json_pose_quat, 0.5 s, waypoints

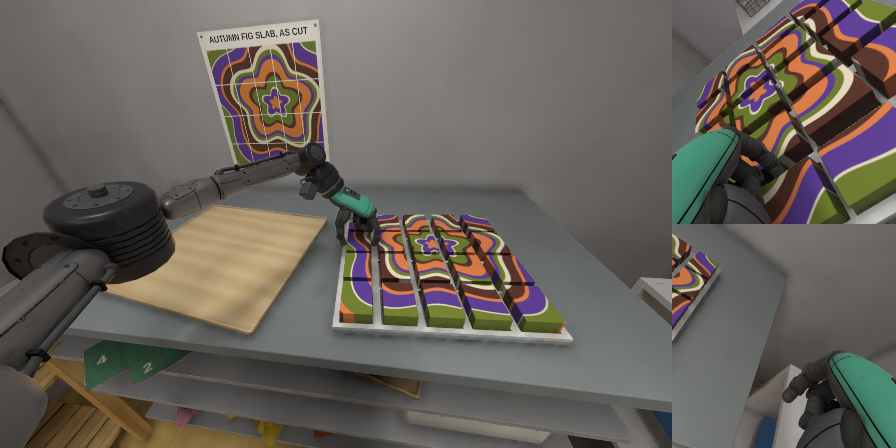R 450 -380 226, 0 1 -100, 100 0 0, 40, tips 15 9 124, 15 84 125, 6 44 74, -9 40 66, -21 39 60. L 647 143 40, -1 0 -100, -20 98 0, 39, tips 14 -10 124, 15 -83 125, 7 -45 63, -10 -41 56, -22 -42 51. Base. Head 18 21. Camera 179 29 391, 80 29 -53, 30 -95 -6
{"right": {"position": [0.450, -0.380, 0.226], "rotation": [0.001, -0.708, -0.706, -0.003], "gripper": 0.040, "thumb": [0.015, 0.009, 0.124], "index": [0.015, 0.084, 0.125], "middle": [0.006, 0.044, 0.074], "ring": [-0.009, 0.040, 0.066], "little": [-0.021, 0.039, 0.060]}, "left": {"position": [0.647, 0.143, 0.040], "rotation": [0.004, 0.102, -0.995, -0.001], "gripper": 0.039, "thumb": [0.014, -0.010, 0.124], "index": [0.015, -0.083, 0.125], "middle": [0.007, -0.045, 0.063], "ring": [-0.010, -0.041, 0.056], "little": [-0.022, -0.042, 0.051]}, "base": [0.000, 0.000, 0.000], "head": [0.314, 0.367]}

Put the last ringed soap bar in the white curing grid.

{"right": {"middle": [0.006, 0.043, 0.074], "ring": [-0.009, 0.040, 0.065]}, "left": {"position": [0.647, 0.143, 0.073], "thumb": [0.015, -0.010, 0.124], "middle": [0.007, -0.044, 0.073], "ring": [-0.010, -0.040, 0.062], "little": [-0.021, -0.039, 0.057]}}
